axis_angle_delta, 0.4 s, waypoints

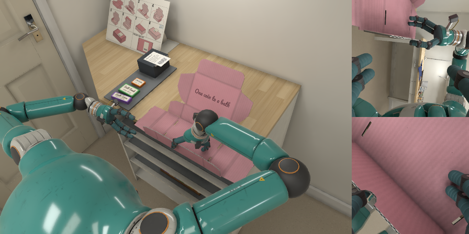R 457 -16 39, 5 40 -92, 69 -67 -26, 100, tips 0 -59 145, 12 58 147, -12 57 147. L 379 204 89, 22 -94 -25, 5 -24 97, 100, tips 0 59 145, 12 -58 146, -12 -58 147. Base. Camera -26 -443 913, 48 47 -74, 62 -78 -10

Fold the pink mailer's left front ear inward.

right position: 0.0 0.1 -1.1; rotation: 0.47 0.84 -0.26 2.2; gripper: 10.3; thumb: 0.0 0.0 0.1; index: 0.0 0.1 0.0; middle: 0.0 0.7 0.0
left position: 1.4 -0.5 -0.1; rotation: 0.02 -0.01 -1.00 0.5; gripper: 10.1; index: 0.0 0.0 0.0; middle: 0.0 0.0 0.0
base: 0.0 0.0 0.0
